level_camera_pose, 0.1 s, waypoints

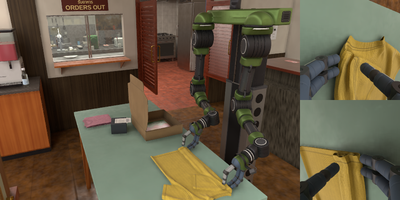R 212 769 1294, -52 83 -23, 77 56 31, 33, tips 0 -26 146, 12 24 147, -12 25 147. L 357 770 940, -51 83 -23, -77 -56 -31, 33, tips 0 25 145, 12 -25 147, -12 -25 146. Base. Camera 805, -1 34 94, 100 2 0
R553692574448583477577556531033t500500500i500500500m500500500 L589693485449583477423444469033t500500500i500500500m500500500 B500500500

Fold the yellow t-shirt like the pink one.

R553690574453586479579552532034 L589690485453586479421449468033 B501501500
